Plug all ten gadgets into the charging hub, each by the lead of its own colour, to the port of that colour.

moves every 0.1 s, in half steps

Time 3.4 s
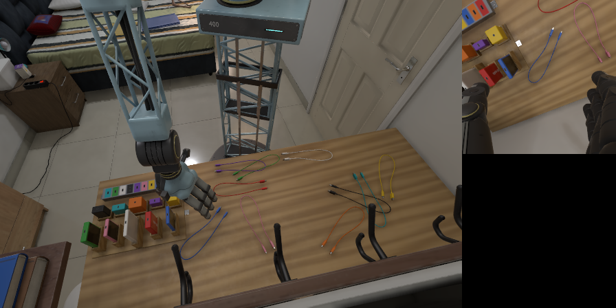C554 R457669329500600501595500470152t500408676i530590678m500590678r470590678e459491371

hold
Ri500503499r500503499
Ri500513494r500513494
Ri500520490r500520490
Ri500528482r500528482
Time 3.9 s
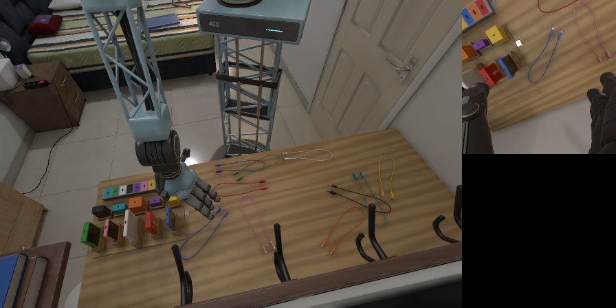C554 R457669329500600501595500470152t500408676i530605672m500590678r470605672e459491371

Ri500522485r500522485
Ri500515489r500515489
Ri500508494r500508494
hold
hold
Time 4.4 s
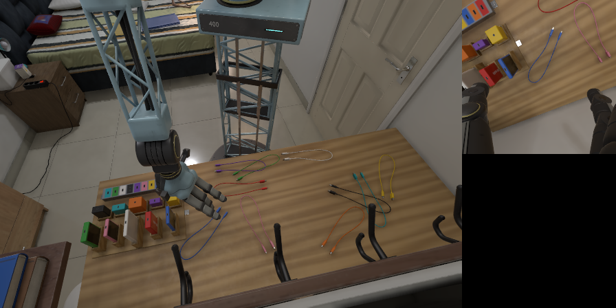C554 R457669329500600501595500470152t500407676i530624657m500590678r470624657e459491371

R500490500t500504500m500497500
R500476500t500507500m500493500
R500454500t500510500m500490500
R501436502t500511500m500489500
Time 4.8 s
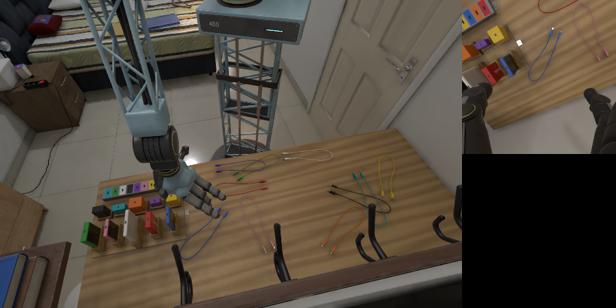C554 R457664328500600500595500469146t500414676i530623658m500583679r470623658e459487373

R501444502t500510499m500490499
R500474503t500508499m500490499
R498496501t500506499m500490499
Rt500506500m500489500
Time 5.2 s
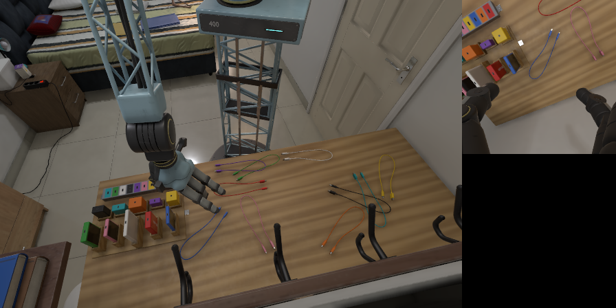C554 R457656329500600501595500470122t500425676i530623658m500570678r470623658e459481377

Rt500507500m500489500
Rt500508500m500488500
R502500499t500508500m500488500
R503502498t500509500m500488500
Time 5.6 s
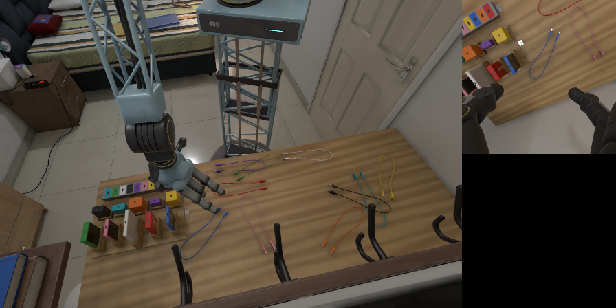C554 R457656329500600501595500469101t500432676i530623658m500556678r470623658e459481377

R506502498t500509500m500488500
R509500495t500509500m500488500
R512502493t500509500m500488500
R517504489503498500500t500509500m500488500
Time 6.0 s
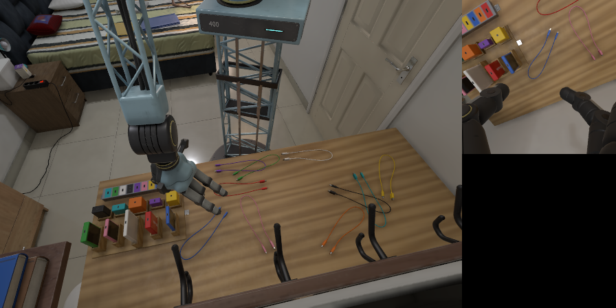C554 R459657328500600501595500469078t500441676i530623658m500542678r470623658e460482376

R523504487t500509500m500488500
R526504485503498500500t500510500m500488500
R530506487504498499500t500511500m500488500e523508484
R533506484t500512500m500489500e527510482
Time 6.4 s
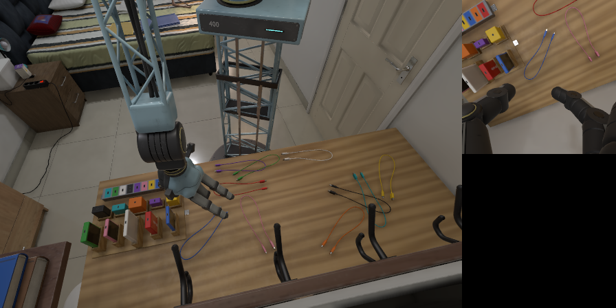C554 R464658325500600503596501471053t500452676i530623658m500529678r470623658e464484373

R538506481503498500500t500512500m500495500e528510481
R543506480504498499500t500512500m500495500e531510481
R547506482504498499500t500512500m500496500e534512479
R550508479504498499500t500513500e537512479
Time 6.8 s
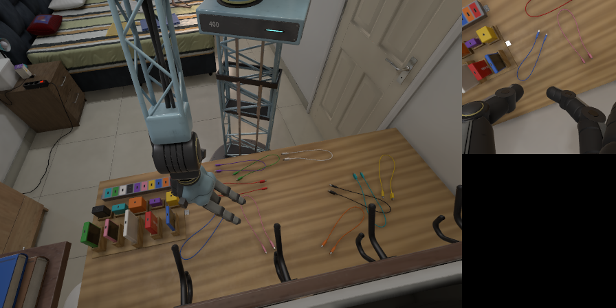C554 R473659321500600506596501472033t500465676i530623658m500521678r470623658e471486369

R555508480504498499500t500513500e541514478
R562510479504498499500t500504499i500501499m500494499r500501499e544516479
R567508479504496499500t500513495i500498502m500479491r500498502e546516477
R568508480506496498500t500502500i500501499m500501501r500501499e548518478
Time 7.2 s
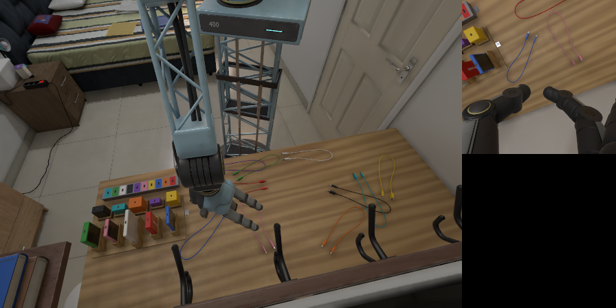C554 R487661316501600510597502474015t500475675i530623659m500513676r470623659e481490364

R574508481506496498500t500503500m500499500e551518478
R579510484506496498500t500499502i500503497m500512505r500503497e554520478
R582508485507496499500e558520480
R586510487507496499500i500503497r500503497e559522482
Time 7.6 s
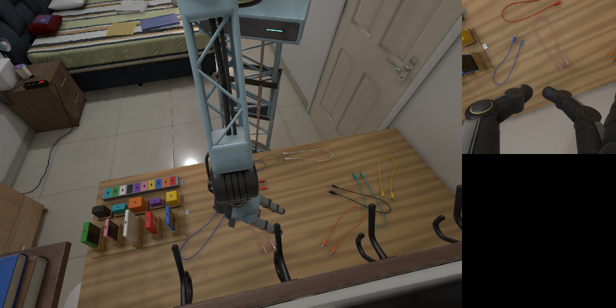C554 R503663313501599515597502477016t500478676i530622659m500517678r470622659e493494360

R590510489506496498500e563520484
R595510492506496498500i500504496m500501500r500504496e565520485
R598508495506494498500e566522487
R600510499506494498500e568522490
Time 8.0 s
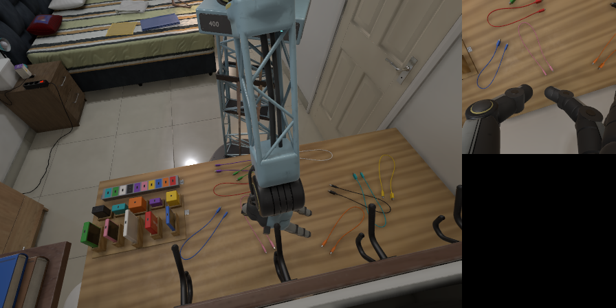C554 R524665311502598520598502481018t500478676i530622659m500519678r470622659e507498357

R601508503507496499500e571522493
R605508508509496498500e570522496
R607508511508494497500e572524498
R607508514508494497500e571524501
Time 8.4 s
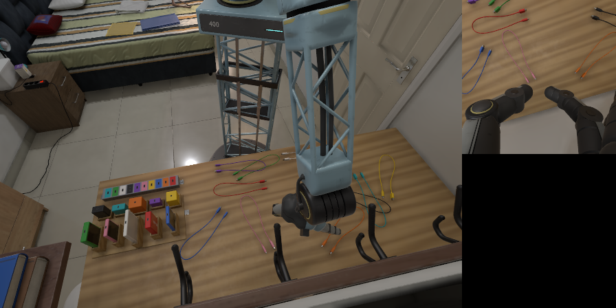C554 R546667313502597526599502485018t500478676i530622659m500519678r470622659e523503356

R607508518509494498500e572526502
R608506522509494498500e572524505
R606506526508494497500e570522509
R604506530508492497500e570522512
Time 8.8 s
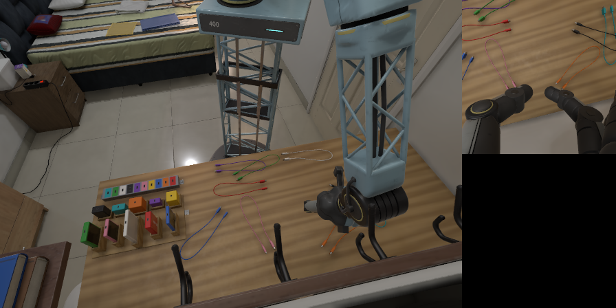C554 R570669318502595532599502489018t500478676i530622659m500519678r470622659e539509357

R604506533508492497500e569522515
R605504538509494498500e565522515
R601506543509494498500e567524519
R600504544508494497500e567522521
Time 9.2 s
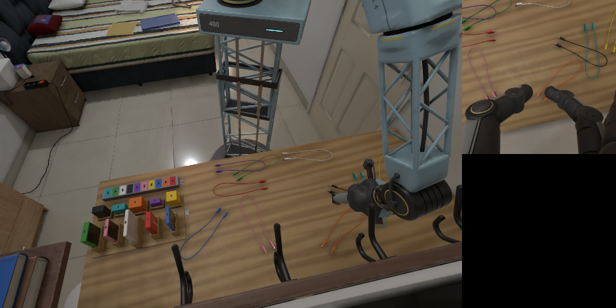C554 R592670326501593538600501495018t500478676i530622659m500519678r470622659e554514361

R597502547508494497500e563520522
R591502549509492498500e560524522
R586502550507492499500e556522523
R583502552507494499500e555520526
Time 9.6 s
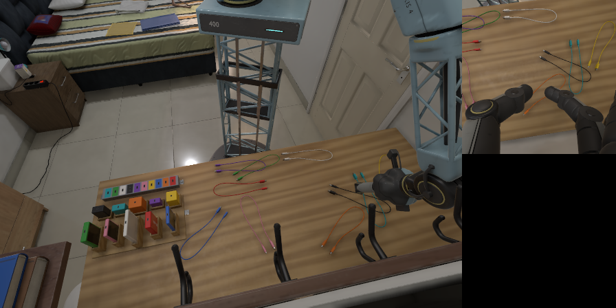C554 R612670337499590543600501501018t500478676i530622659m500519678r470622659e568519366

R580500552508494497500e554518527
R574502554508494497500e551520526
R570500552506494498500e546516527
R565500551507494499500e544518527
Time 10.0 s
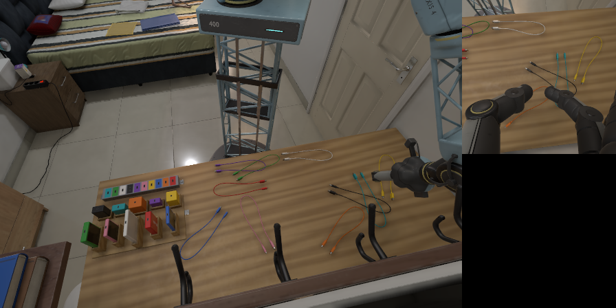C554 R629671348498588548600500505018t500478676i530622659m500519678r470622659e579523372

R561498549507494499500e540518525
R555500548506494498500e537516525
R551500546506496498500e534514524
R546498543504496499500e532514521
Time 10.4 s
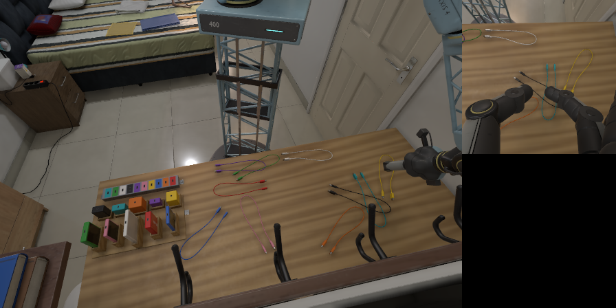C554 R641671359496585552600499509018t500478676i530622659m500519678r470622659e587526378

R541498539504496499500e526510520
R537500537504496499500e522510518
R531500534504496499500e519508518
R528498529e518508514
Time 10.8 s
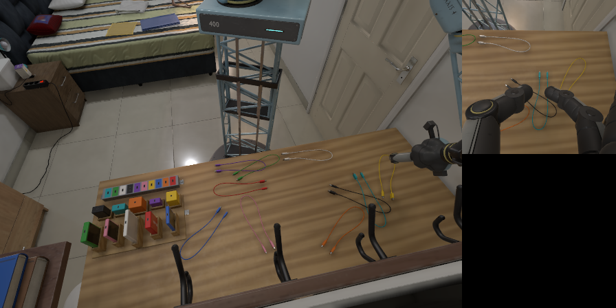C554 R650671367494584554599498513018t500478676i530622659m500519678r470622659e593528383

R521498524503498498500e517504515
R515498519e516506511
R511498514503498500500e508506507
R507500509
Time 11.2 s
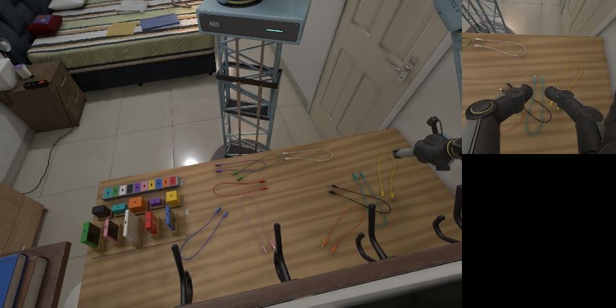C554 R653670371494583556599498514018t500478676i530622659m500519678r470622659e596529385

R504500505
hold
hold
hold
R500504500
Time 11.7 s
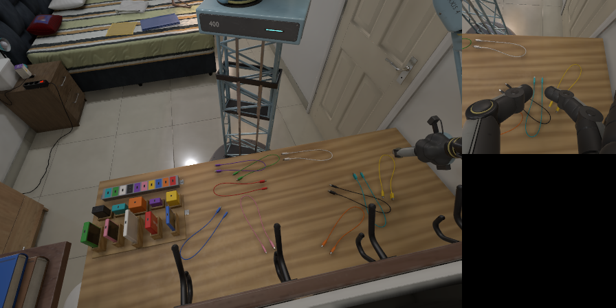C554 R654670372494583556599498514018t500478676i530622659m500519678r470622659e596530385

R500514500e500514500
R498526501e497524500
R498536501e498534501
R499542498e500542500
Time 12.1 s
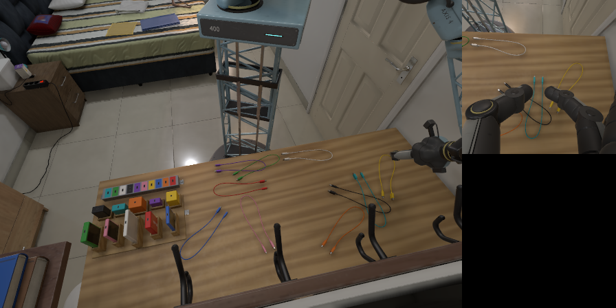C554 R654676372494583556599498514018t500478676i530622659m500519678r470622659e596535385

R500546500e499546498
R500546500e500544500
R500538500e500538500
R500532500e501534502
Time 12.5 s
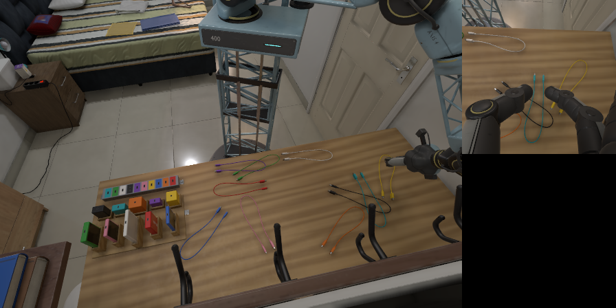C554 R654685372494583556599498514018t500478676i530622659m500519678r470622659e596545385

R498536501e500536500
R498534501e500534500
R499532498e500534500
R500536500e497536500
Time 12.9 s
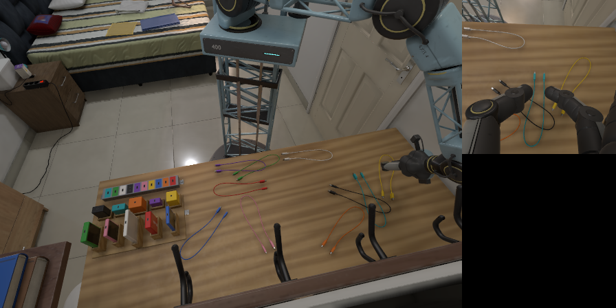C554 R654693372494583556599498514018t500478676i530622659m500519678r470622659e596552385

R498538501e500538500
R498536501e500536500
R500538500e500536503
R500540500e500540500
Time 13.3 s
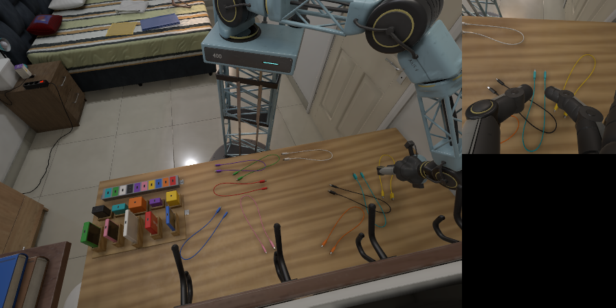C554 R654702372494583556599498514018t500478676i530622659m500519678r470622659e596561385

R500536500e500536500
R500530500e497530500
R498532501e498532501
R498540501e498538501
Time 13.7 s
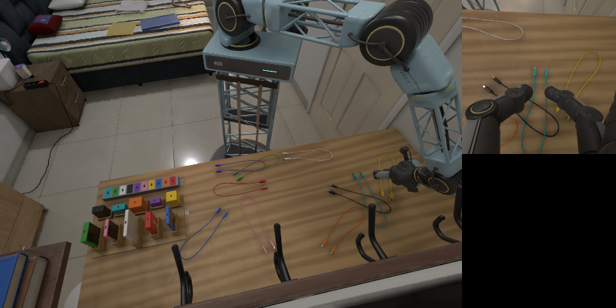C554 R654709372494583556599498514018t500478676i530622659m500519678r470622659e596568385

R500542500e500542500
R500536500e500538500
R500526500e498528501
R498514501e498516501
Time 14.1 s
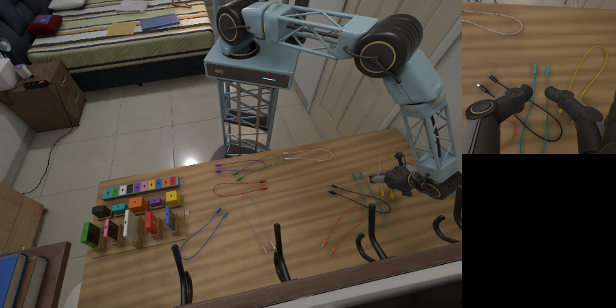C554 R654717372494583556599498514018t500478676i530622659m500519678r470622659e596577385

hold
hold
hold
hold
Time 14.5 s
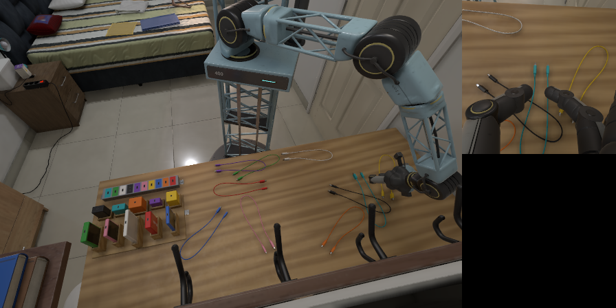C554 R654717372494583556599498514018t500478676i530622659m500519678r470622659e596577385

hold
R494516522
R489534544
R483554569500498500500
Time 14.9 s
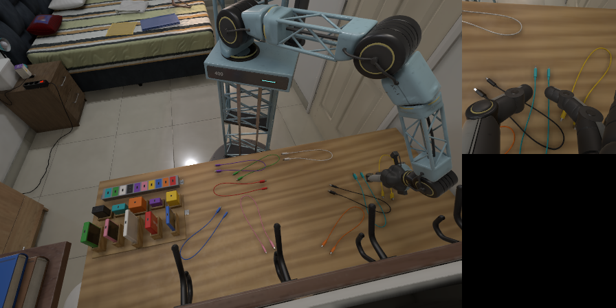C554 R653721377494583556599498514018t500478676i530622659m500519678r470622659e596577386

R482564577500496500500
R485566559
R492560532
R497546510e509530508
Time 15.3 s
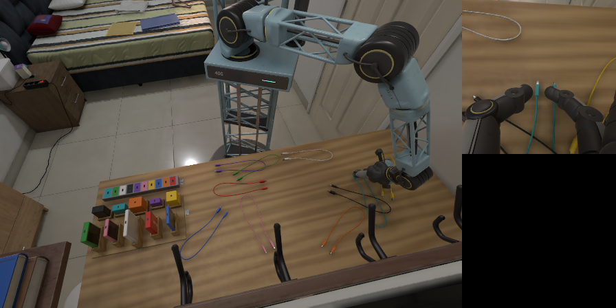C554 R650735389493583556599498516018t500478676i530622659m500519678r470622659e599583387

R500532503499500498500e511526507
R500514500e503512500
Re499502498
hold
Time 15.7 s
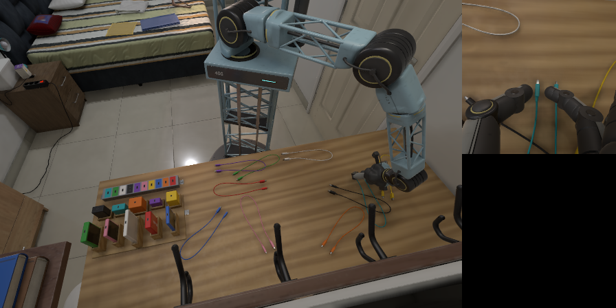C554 R650739389493583556599497516018t500478676i530622659m500519678r470622659e600586388

hold
R500526500
R499550498500502500500
R499550498
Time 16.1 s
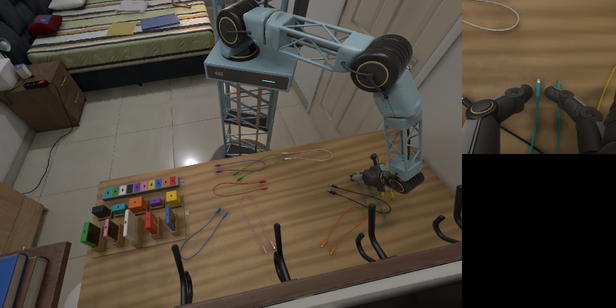C554 R650744389493583556599498516018t500478676i530622659m500519678r470622659e600591388

R499532498
R498516501
hold
hold
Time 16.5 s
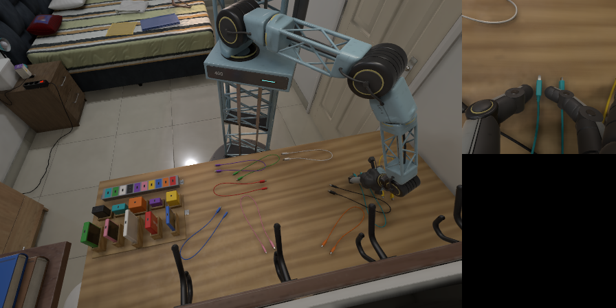C554 R650748389493583556599498515017t500479675i530622659m500519678r470622659e600595388

Rt500502501i500503497m500496500r500503497
Rt500504501m500494500
hold
Rt500505500i500503497m500494500r500503497
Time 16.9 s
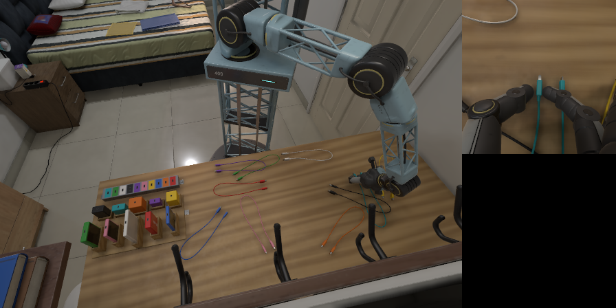C554 R649748389493583556599498515011t500480676i530621660m500515678r470621660e600595388

Rt500506500m500494500
Rm500494500
Rt500502499m500498499
Rt500513494i500502498m500481490r500502498
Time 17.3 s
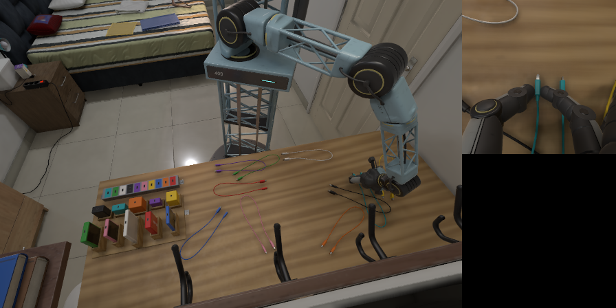C554 R649748389493583556599498515006t500481677i530621661m500511679r470621661e600595388

Rt500525487i500499501m500464478r500499501
Rt500534481i500495504m500454467r500495504
Rt500532483i500493505r500493505
Ri500492506r500492506
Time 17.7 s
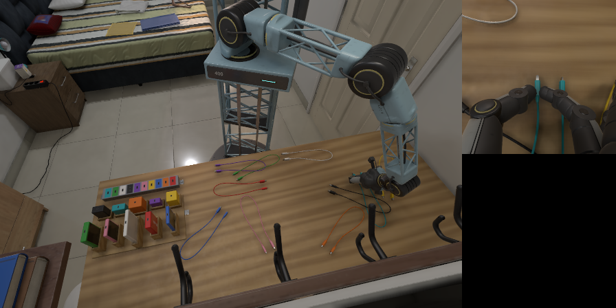C554 R649749389493583556599498515002t500484675i530616665m500509677r470617664e600595388

Ri500492506r500492506
Ri500492505r500492505
R500504500i500495503r500493505
Ri500511492r500509492
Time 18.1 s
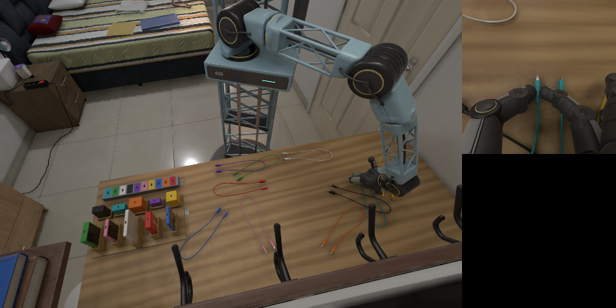C554 R650748389494583556599497515002t500484675i530606671m500509677r470613667e600595387

Ri500515489r500513489
Ri500514489r500512490
Ri500507494r500507494
Ri500507494
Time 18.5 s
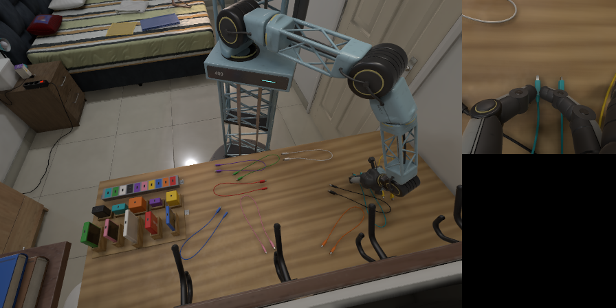C554 R650749389494583556599497515001t500485675i530619662m500510677r470625656e600595388

Ri500507494r500501499
Ri500506494
hold
hold
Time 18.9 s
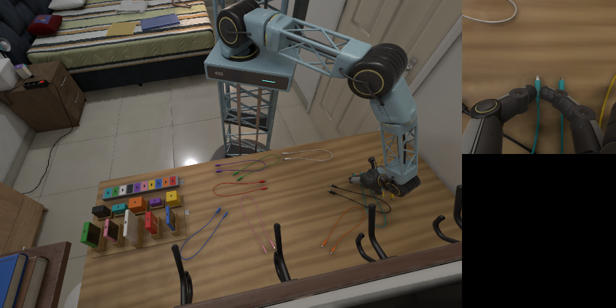C554 R650749389493583556599498515001t500485675i530623658m500510677r470626656e600595388

hold
R500482500
R502458499498500501500
R505426496501500502500
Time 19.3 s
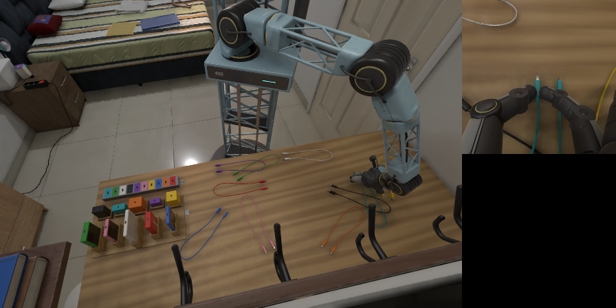C554 R650745389493583555599498515001t500485675i530622659m500510677r470626655e600591388

R508406494505500504500
R513390487511500501500e489436499
R516380485516498501500e486444495
R513374487516496501500e485442497
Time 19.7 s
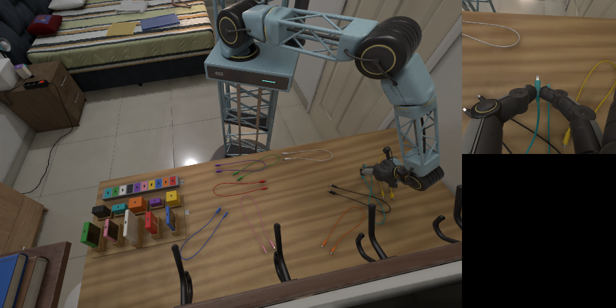C554 R653722386492579560599498515001t500485675i530622660m500510677r470626655e598577387

R511374491512496503500
R506374495510496503500
R502372499508498504500
R496372501507498502500e481420515
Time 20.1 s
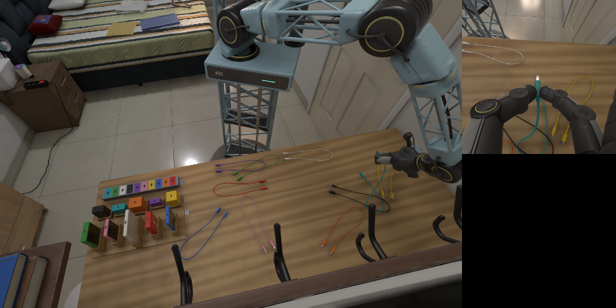C554 R654694385490575565599498517001t500485675i530622660m500510677r470626655e594561388

R490372503505498504500e480418520
R488374507505498504500e476422518
R488374507507498502500e472426519
R483374508507498502500
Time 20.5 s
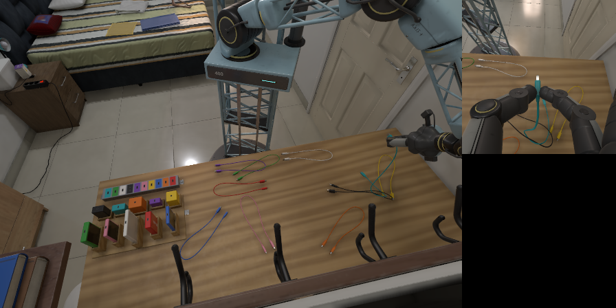C554 R652667386489573567598499518001t500485675i530622660m500510677r470626655e588542393

R482374509505498504500
R483374511505498504500
R483374511506498501500e468432527
R480376510506498501500
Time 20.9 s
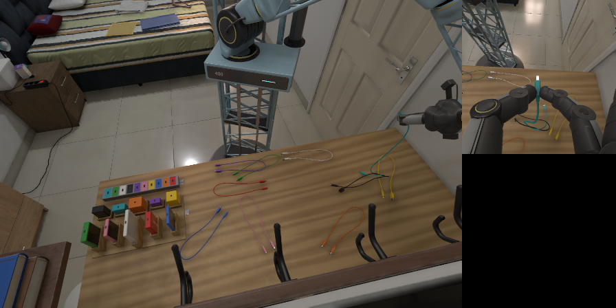C554 R648640388487571569598499519001t500485675i530622660m500510677r470626655e580526398

R479376512504498502500
R471378512502498503500
R463380511502498503500e459438535
R447388513e453436537
